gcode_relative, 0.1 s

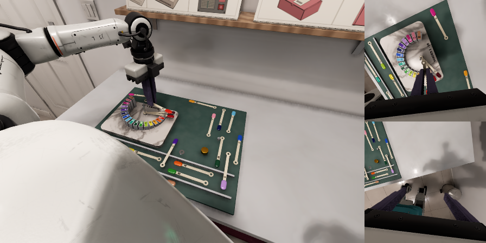R 325 -152 301, 0 0 -100, 0 -100 0, 128. L 403 477 105, 0 -1 -100, 99 15 0, 8. Base. Camera 128 55 502, 50 48 -72, 69 -73 0

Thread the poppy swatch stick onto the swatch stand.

T2 G91 G1 X-1.5 Y2.2 Z0.0 A0.1 B0.1 C2.0 S0.0
